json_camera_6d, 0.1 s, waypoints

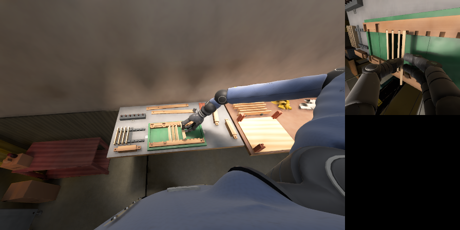R 94 103 884, -56 58 59, 82 30 48, 0, tips 0 -11 176, 15 11 177, -15 11 177. Base. Head -15 50. Camera 837, -1 -63 -77
{"arm": {"position": [0.094, 0.103, 0.884], "rotation": [-0.106, -0.756, 0.645, 0.823, 0.298, 0.484], "gripper": 0.000, "thumb": [0.000, -0.011, 0.176], "index": [0.015, 0.011, 0.177], "middle": [-0.015, 0.011, 0.177]}, "base": [0.000, 0.000, 0.000], "head": [-0.264, 0.881]}

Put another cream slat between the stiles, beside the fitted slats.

{"arm": {"position": [0.101, 0.109, 0.891], "rotation": [-0.107, -0.755, 0.647, 0.827, 0.293, 0.479], "gripper": 0.000, "thumb": [0.000, 0.011, 0.164], "index": [0.015, -0.006, 0.169], "middle": [-0.015, -0.006, 0.169]}, "base": [0.000, 0.000, -0.001], "head": [-0.257, 0.884]}
